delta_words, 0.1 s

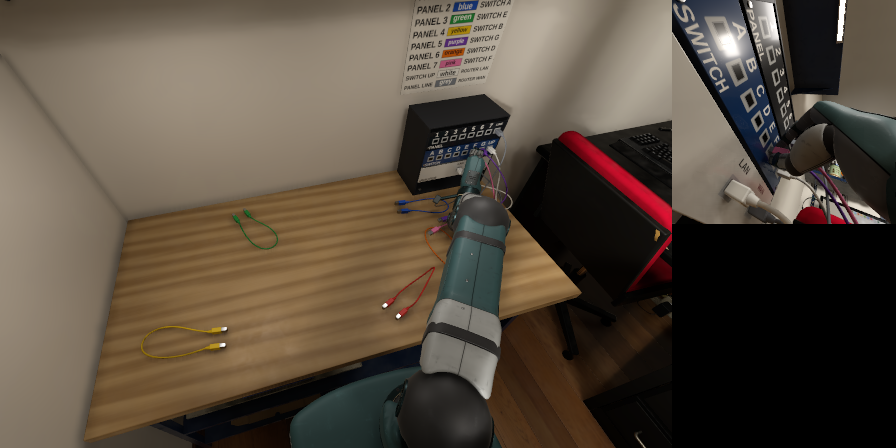R 442 607 830, 40 10 91, 3 -100 9, 1, tips 16 35 124, 16 57 125, 7 45 63. Base. Head -15 49. Camera 1562, 0 75 66, 100 0 0

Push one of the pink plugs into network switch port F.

R down 2 away 2 tipaway 0 close 1t505532484i506470484m500500501 B500500500
